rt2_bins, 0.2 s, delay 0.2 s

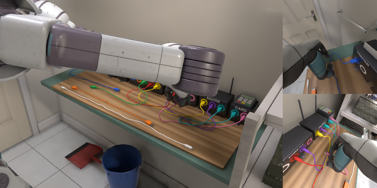R 658 -319 79, 18 22 -96, 15 -97 -20, 0, tips 25 46 132, 27 70 135, 9 56 78. L 630 353 111, 27 5 -96, 12 -99 -2, 13, tips 24 -35 133, 26 -82 135, 9 -54 93. Base. Camera -223 -839 730, 66 55 -51, 64 -77 0

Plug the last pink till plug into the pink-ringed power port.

0 132 127 124 129 128 120 255 128 128 128 128 128 128 128 128 128 128 128 128 128 128 128 226 128 128 128 128 128 128 128 128 128 128 128 128
